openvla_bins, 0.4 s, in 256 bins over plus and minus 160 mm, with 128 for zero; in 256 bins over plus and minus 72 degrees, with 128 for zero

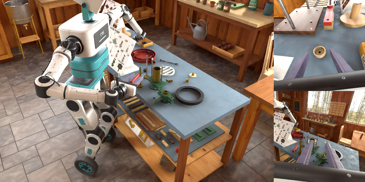R 2 -75 1290, 46 -41 79, 89 26 -38, 40. L -108 -456 2320, -61 15 78, 66 -45 60, 70. Base. Camera 1037, -1 -81 -59

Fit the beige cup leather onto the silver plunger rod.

128 128 128 128 128 128 79 111 132 147 128 128 128 140 128 128 128
